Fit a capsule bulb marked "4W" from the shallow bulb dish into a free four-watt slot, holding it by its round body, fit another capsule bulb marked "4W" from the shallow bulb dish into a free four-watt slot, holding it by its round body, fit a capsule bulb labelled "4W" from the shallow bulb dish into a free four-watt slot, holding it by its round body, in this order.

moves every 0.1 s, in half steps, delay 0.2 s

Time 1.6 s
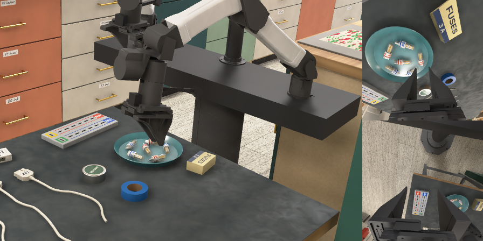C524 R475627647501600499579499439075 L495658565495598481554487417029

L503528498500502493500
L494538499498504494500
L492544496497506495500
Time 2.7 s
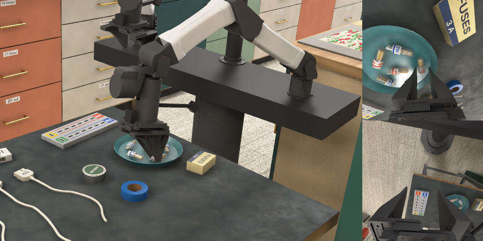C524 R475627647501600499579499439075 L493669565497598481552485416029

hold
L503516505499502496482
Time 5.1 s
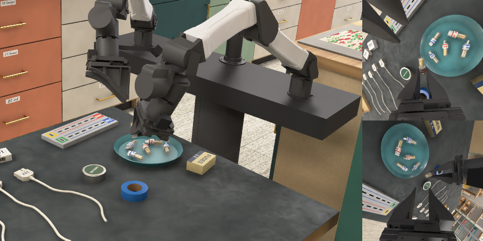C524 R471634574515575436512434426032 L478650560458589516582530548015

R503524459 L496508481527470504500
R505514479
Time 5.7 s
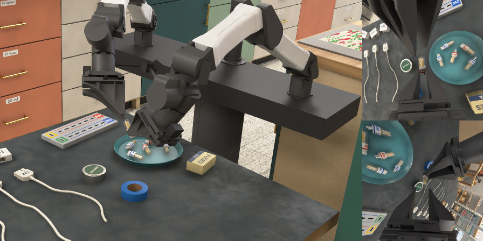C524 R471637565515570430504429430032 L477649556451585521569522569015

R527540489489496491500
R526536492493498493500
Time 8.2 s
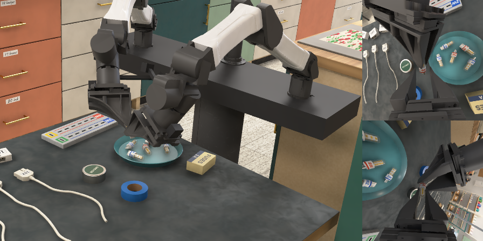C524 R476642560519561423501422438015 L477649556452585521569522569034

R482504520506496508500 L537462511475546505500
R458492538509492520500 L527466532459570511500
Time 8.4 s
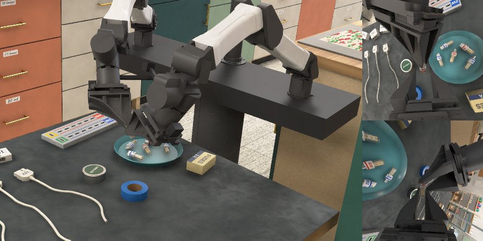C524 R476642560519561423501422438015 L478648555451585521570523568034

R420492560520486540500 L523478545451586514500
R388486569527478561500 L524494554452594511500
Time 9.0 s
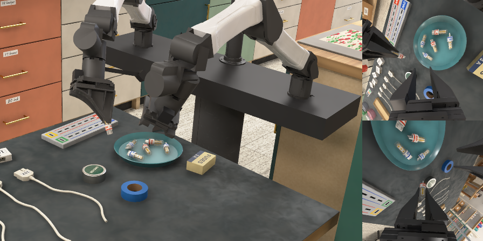C524 R458645574505580440536442427015 L486647565460589522591542496034

R415560606553458542500 L524500527464602508500
R437580596548466528500 L520498523466600506500
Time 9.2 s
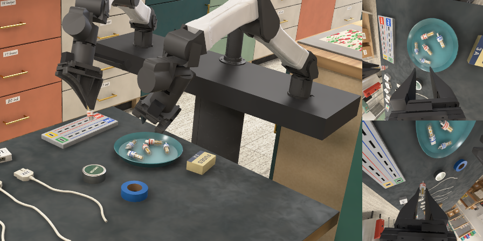C524 R447640580494585447557459429015 L489649569465591522584541463034

R459572564533478516500 L517496518467602508500
R475568539520488508500 L511494517470602509500
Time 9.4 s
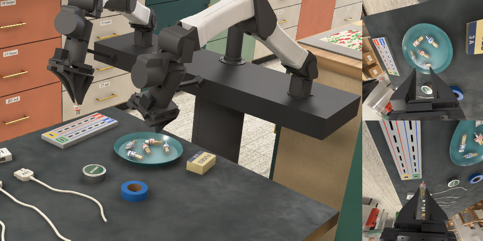C524 R437645591486592462574484435015 L491651572472593522560535428034

R488554525 L506496513471602508500
R494536516508498502500 L502496513473602506500
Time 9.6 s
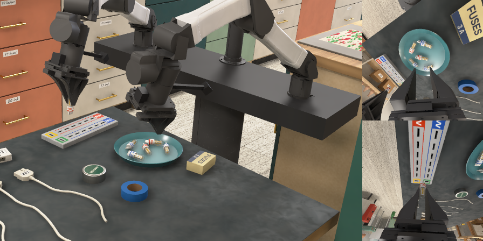C524 R434648595484593467578492438015 L492652573475594521540530413034

L497498514475604505500
L492496513477604506500
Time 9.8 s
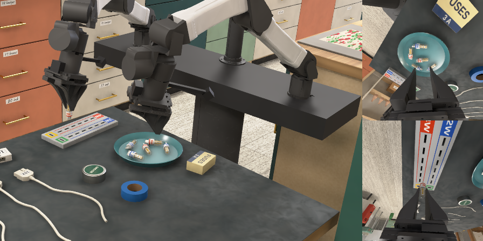C524 R434654598484595472580495440015 L493653575480596519500520402034

L485498513479604505500
L480500514482604505500
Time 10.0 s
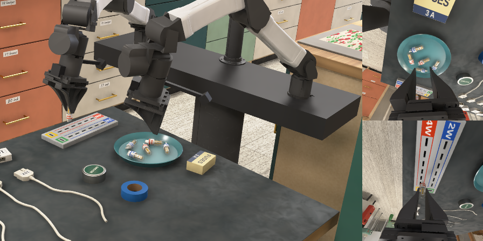C524 R434655598484595472580496440015 L493653575484597519476514404034

L477506516483594504500
L477510516486582505500
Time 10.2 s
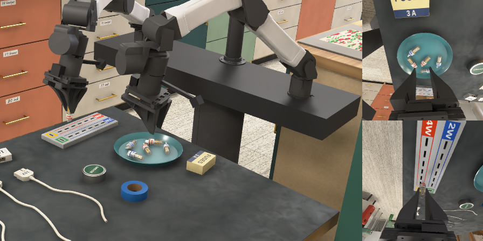C524 R434655598484595472580496440015 L491655576489598517445508417034

L480520514488564503500
L483524511491546504500
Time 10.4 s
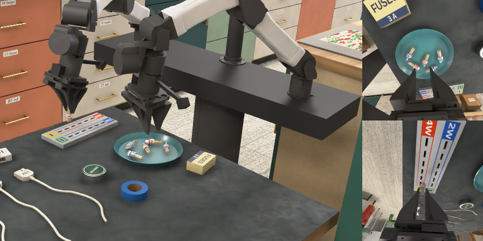C524 R434655598484595472580496440015 L490656578493599516422504438034

L488516508495526503500
hold
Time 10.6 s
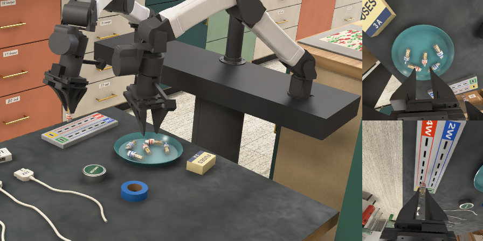C524 R434655598484595472580496440015 L488659579496599514410502456034

L494494499497506502500
L496494501
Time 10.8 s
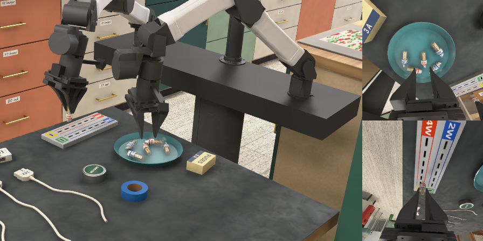C524 R433655598484595472580496440015 L487662580497599513406501465034

hold
R494508502
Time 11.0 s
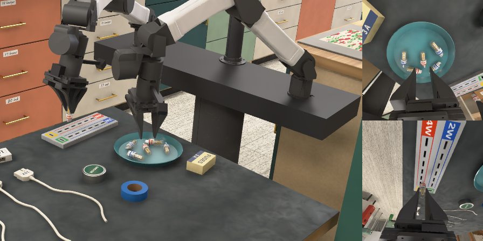C524 R433655598484595472580496440015 L487662580497599513406501466034

R492514503501502497500
R491522504499504496500
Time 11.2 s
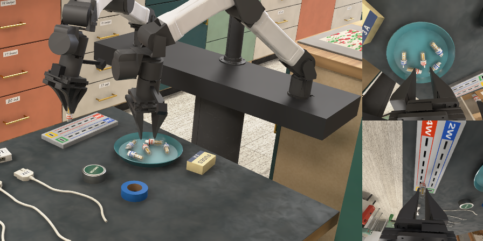C524 R434655598484595472580496440015 L487662580497599512406501467034

R489526502498506494500
R492530506
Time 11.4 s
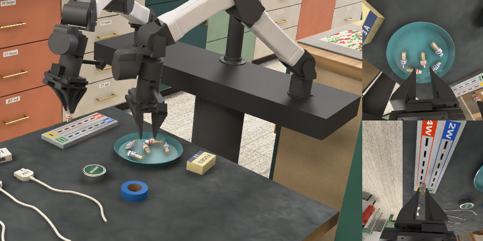C524 R433655598485595471579494439015 L487662580497599513406501467034

R492520503499504496500
R494516502
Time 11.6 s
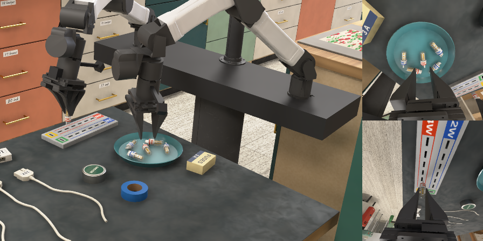C524 R432657598486595471578493438015 L487662580497599513406501467034

hold
R498514504
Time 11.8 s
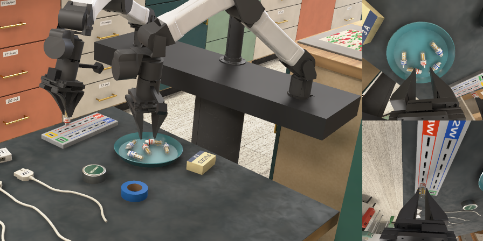C524 R432658598486595471578492438015 L487662580497599513406501467034

hold
hold
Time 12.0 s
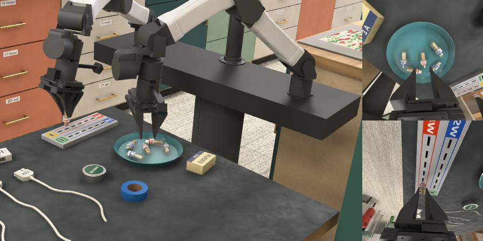C524 R432658598486595471578492438015 L487662580497599513406501467034

R497514502
R497520502
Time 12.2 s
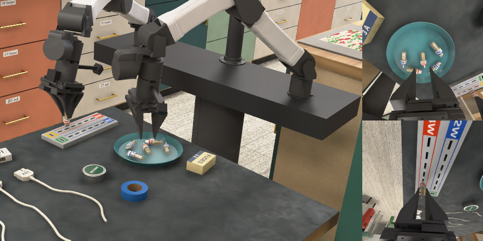C524 R432658598486595471578493438015 L487662580497599513406501467034

R497520502
R497518502
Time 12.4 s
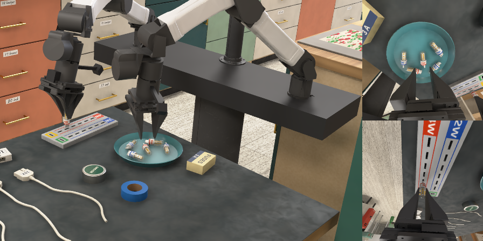C524 R431660598486595471578493438015 L487662580497599513406501467034

R497520502
R498524504502502499500
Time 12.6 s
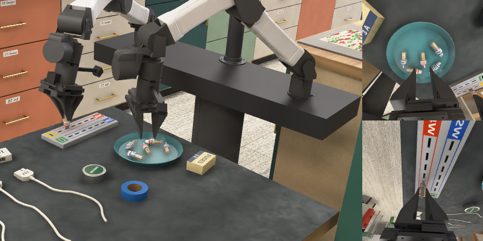C524 R431660598486595471578492438015 L487662580497599513406501467034

R498524504
R498524504503502498500
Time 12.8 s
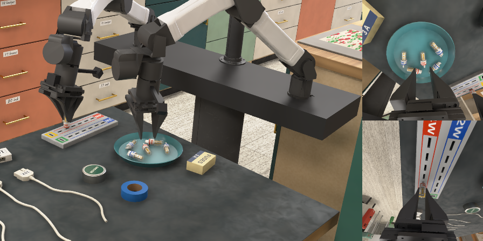C524 R431662598486595471578492438015 L487662580497599513406501467034

R500530507
R500532507505502497500
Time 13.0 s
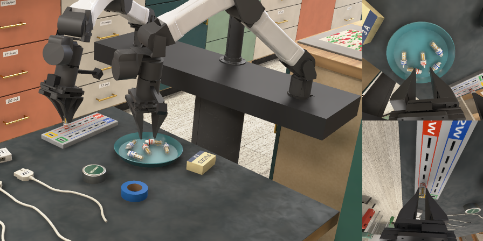C524 R431662598486595471578492438015 L487662580497599513406501467034

R498534508
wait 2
R501532509505502497517 L494510495501502502500
R500528507 L495526489504502502500
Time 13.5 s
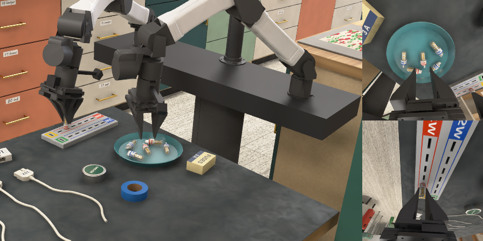C524 R431663598486595471578492438015 L487662580497599513406501467034

R499506506503502498500 L490536490506502501500
R497476499502500499500 L494540487
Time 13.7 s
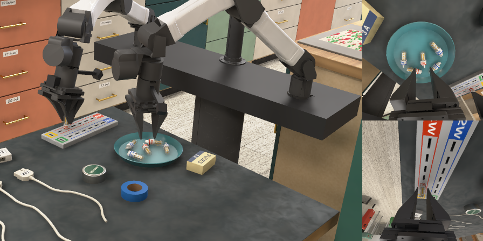C524 R432663598486595472578492438032 L487663580496599514406501467034

R497446495498500501500 L498538489503500501500
R495430493 L500534493
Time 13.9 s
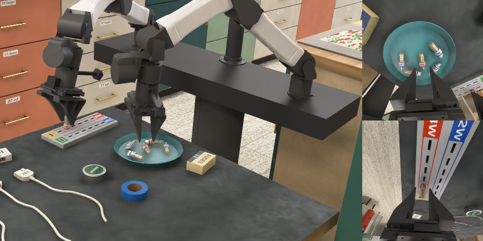C524 R432662599487595472578493438032 L486665579496599515405501467034

R496434501 L499530496
R498442504 L502528499
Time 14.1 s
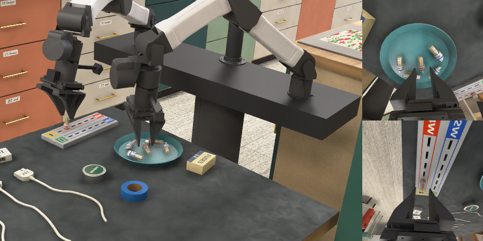C524 R432657598486595471578493438032 L486667578496599515406501467034

R501470504502500499500
hold
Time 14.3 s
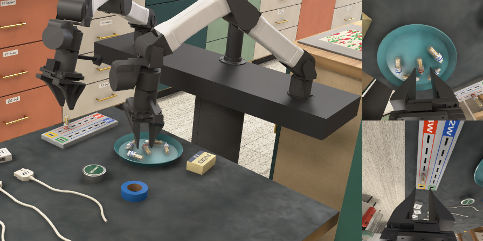C524 R431650598486594470578492438032 L486669578496599515406501467034

hold
L506518501503502498477
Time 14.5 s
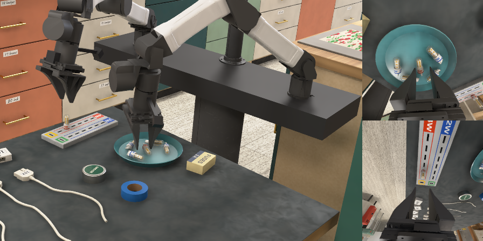C524 R431646598486594470578492438032 L486669578495599514406500467034

hold
L506516501
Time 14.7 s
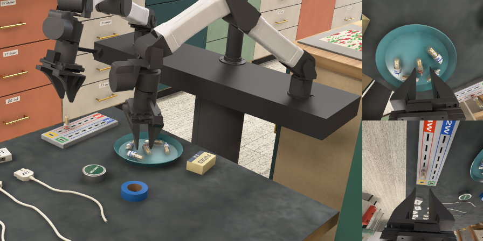C524 R431646598486594470578492438032 L486669578495599514405500467030

hold
hold
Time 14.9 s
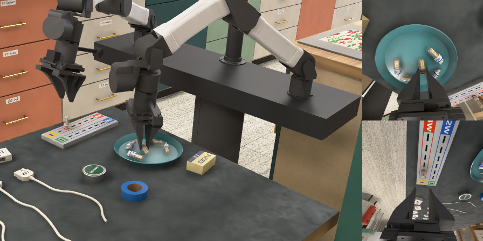C524 R431646598486594470578492438032 L486669578496599515405501468015

L506514501502500499494
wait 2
L501466497501500502500
L498424497502494503500
L512414492508464502500
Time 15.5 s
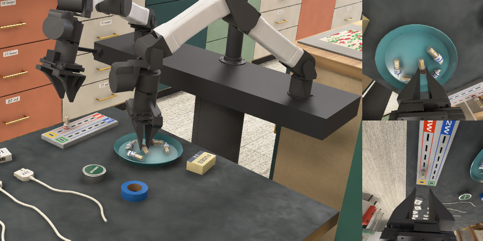C524 R431646598486594470578492438032 L486669578496599515405501468015

R501508502502498499500 L523426484513430501500
R515492490498484504500 L532446483519408499500
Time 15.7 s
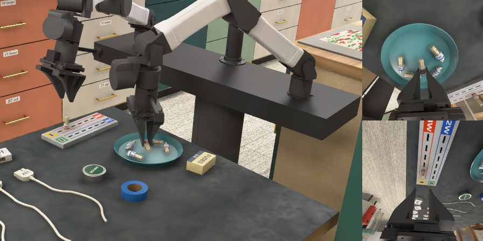C524 R431646598486594470578492438032 L488664579497598518408505461015

R532474476492468513500 L534460489522400497500
R561462454484446523500 L531468496526398492500
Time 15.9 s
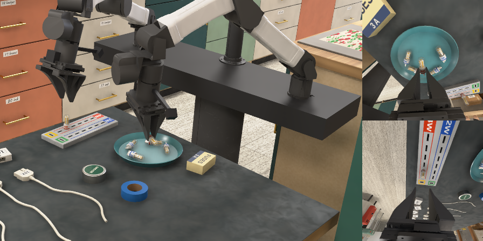C524 R432646598486594470579492439032 L490661578495598521418508443015

R589452439476426533500 L530472501530398487500
R606446432471416539500 L527472504531400486500
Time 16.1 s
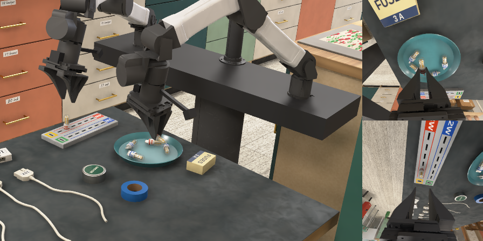C524 R435646596486593467585495448032 L494660577490596526440515421015

R613444438469414543500 L522478504535402484500
R615452453467416544500 L518478505537402480500
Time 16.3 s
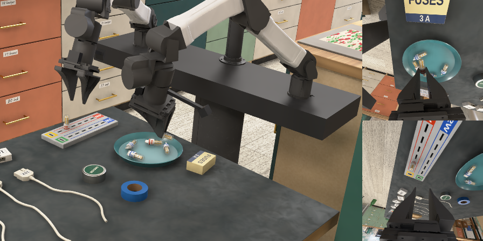C524 R444644590486590458596501472032 L497658578485594531470525408015

R618464470468418546500 L513478505539404479500
R622474487471420549500 L508478502542404476500
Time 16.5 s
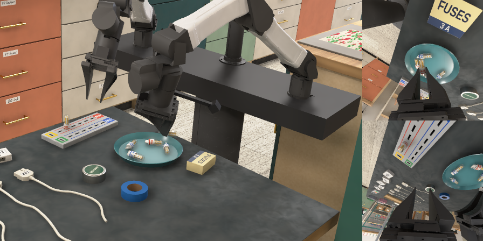C524 R455640585488583446599513499032 L499656578480591535501536407015

R624476498469422550500 L504478499545404474500
R623476510467424551500 L503478493549408472500
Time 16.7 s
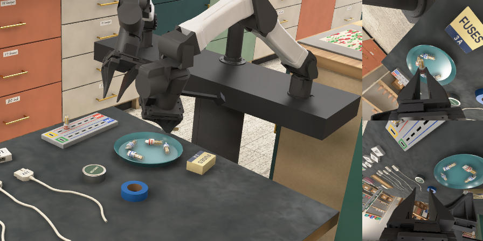C524 R469637582494574433591532527032 L500653578473588540538548421015

R620474520464428551500 L498480489551410472500
R606474517464436546500 L496482483551416472500
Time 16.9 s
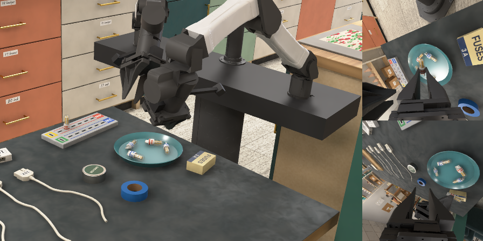C524 R481637582500567426575549545032 L500650578467584543563553444015

R588476508465446541500 L495482482548424475500
R563488493471460529500 L496488481543438478500
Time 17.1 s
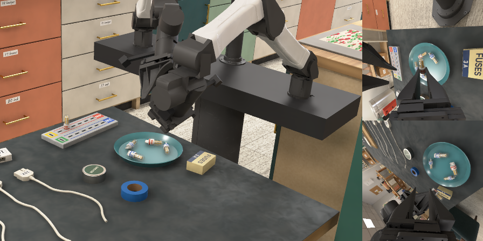C524 R489637584506562422560560552032 L499648577463581545576554465015

R537500480479476519500 L499494484536450482500
R518500480487488509500 L500502490525468488500
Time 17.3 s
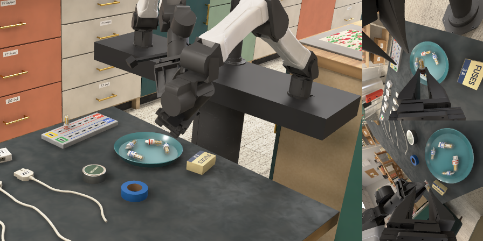C524 R496636584512555417543572554032 L499645575458578547585552491015

R509510489496494505500
R506518498
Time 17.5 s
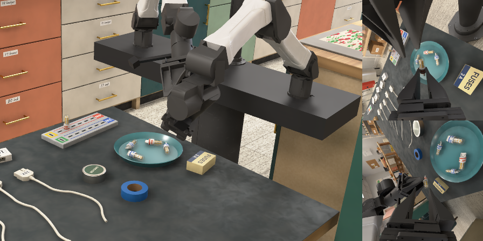C524 R499634582514550414537578551032 L498644573455575547588548508015

hold
R503516498501498502500
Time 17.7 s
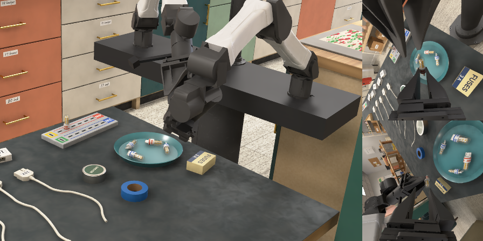C524 R499634582515549414535579551032 L498644573454575548588546511015

R503520493498498501500
R505520489493498500500
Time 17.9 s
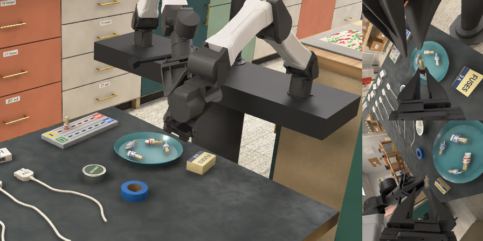C524 R499635582515549414535578551032 L498644573454575548588546511015

R504520485492498498500
R503522486493498500500
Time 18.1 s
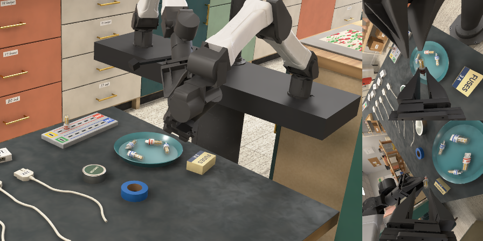C524 R499636581515548414535579550032 L498644573454575548588546511015

R503528486496498501500
R500530486
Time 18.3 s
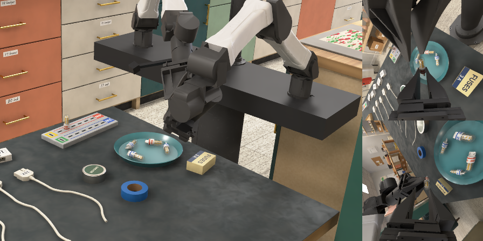C524 R499636579515545412536580547032 L498644573454575548588546511015

R499528484
R498520479
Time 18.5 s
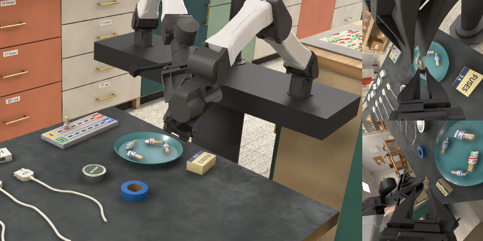C524 R499638578515544411536581546032 L498644573454575548588546511015

R497510478
R496504481
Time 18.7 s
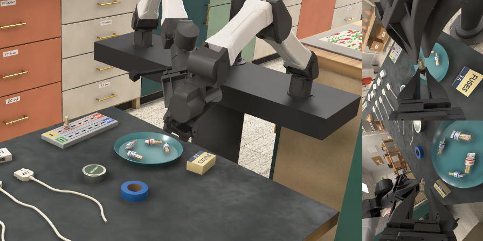C524 R499641578515545412536580547032 L498644573454575548588546511015

hold
hold
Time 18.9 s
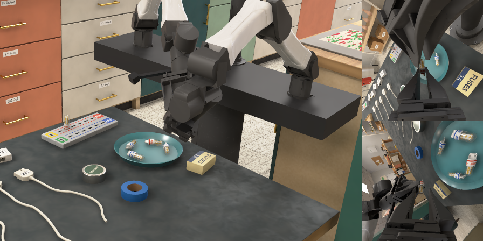C524 R499641576515545412536581547032 L498644573454575548588546511015

hold
R497504492498498501478
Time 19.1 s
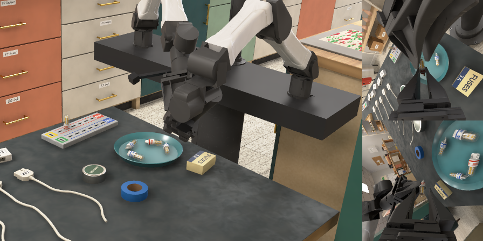C524 R499641576515544412536581547032 L498644573454575548588546511015

hold
hold
